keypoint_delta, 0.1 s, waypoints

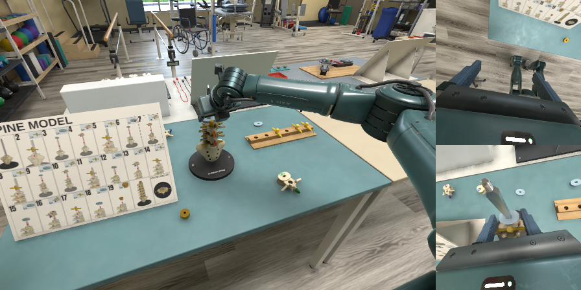R -26 326 567, -28 73 62, 91 0 42, 51. L -387 145 136, 0 100 0, 95 0 31, 110. Base. Head -18 38. Camera 525, 0 62 79, 100 0 0

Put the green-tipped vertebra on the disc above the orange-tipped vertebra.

R516484482500500500500500500 L500500500 B500500500
